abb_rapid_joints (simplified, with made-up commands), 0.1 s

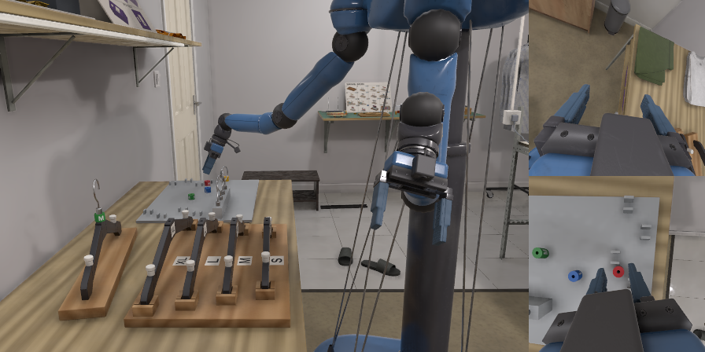R joints 57 42 47 21 -74 -57, 496 -711 79, 43 -2 -90, -6 -100 0, 41. L joints 52 0 140 0 -100 25, 335 538 259, 40 50 -77, 91 -31 27, 94. Torso joints 710. Base. Camera 731 1122 528, -25 -93 -25, -96 26 -2
T_ROB_R: MoveAbsJ [56.8,41.6,46.8,21.3,-73.6,-56.5], v10, fine, tool0;
T_ROB_R: g_MoveTo 40.7;
T_ROB_L: MoveAbsJ [51.7,-0.3,140.1,-0.1,-99.8,24.7], v10, fine, tool0;
T_ROB_L: g_MoveTo 94.0;
Set_torso [710.2];
Set_base [0.0,0.0,0.0];

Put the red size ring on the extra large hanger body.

T_ROB_R: MoveAbsJ [56.7,41.5,46.3,21.1,-72.9,-56.6], v40, fine, tool0;
T_ROB_L: MoveAbsJ [51.7,-0.4,140.1,-0.1,-99.8,24.7], v10, fine, tool0;
Set_base [0.2,0.2,0.0];
